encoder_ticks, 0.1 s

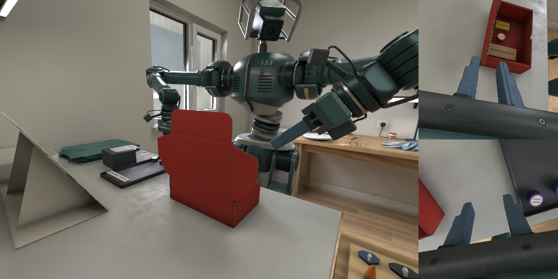R joints 94 50 -112 116 -97 71 -105, 397 -200 915, 1 1 -100, -15 -99 -1, 41. L joints 93 60 -101 76 144 -73 -84, 514 266 1045, 0 -77 -64, -100 -2 2, 24. Torso joints 437. Base. Camera 894 382 1127, -77 -60 -22, -62 79 2
3113,2616,776,3366,950,2861,859,41,3108,2731,898,2917,3687,1221,1089,24,437,0,0,2048

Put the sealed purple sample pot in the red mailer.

3126,2768,722,3465,896,2850,843,41,3106,2731,897,2917,3687,1223,1087,24,439,0,0,2048
